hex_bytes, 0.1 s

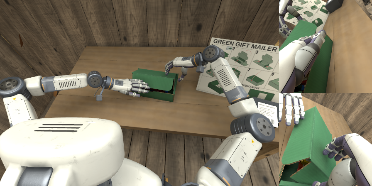R 125 590 546, -29 96 0, -82 -25 51, 59, tips 15 9 124, 21 83 125, 4 84 125, -13 85 122, -27 83 111. L -104 651 468, 31 95 2, -95 31 -5, 28, tips 55 -104 74, 27 -141 100, 4 -153 102, -18 -145 97, -39 -124 85. Base. Camera 1533, -8 80 60, 100 10 0

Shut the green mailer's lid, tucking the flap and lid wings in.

8008008008347D27E561A8008008008008008008008008008008008008008008007E9806823800800800B27800800800800800800800800800800800800800800800800800800
